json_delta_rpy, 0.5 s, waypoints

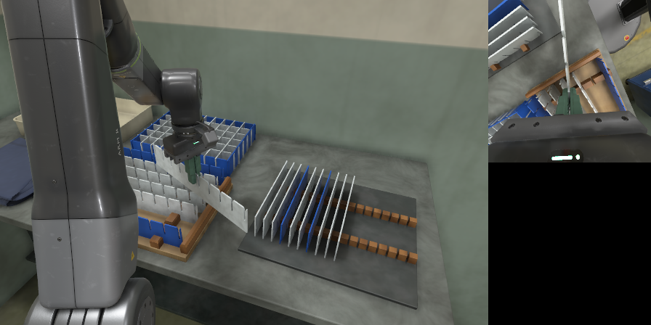R 474 92 159, 0 -1 -100, -90 44 0, 2. Base. Camera -76 -238 630, 78 29 -56, 35 -94 0

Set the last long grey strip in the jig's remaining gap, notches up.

{"arm": {"position": {"x": -49.9, "y": 150.8, "z": -6.5}, "rotation": {"roll": 0.2, "pitch": 0.0, "yaw": 25.7}, "grip": 0.00}, "base": {"forward": 0.0, "left": 0.1, "turn_left": 0.0}}
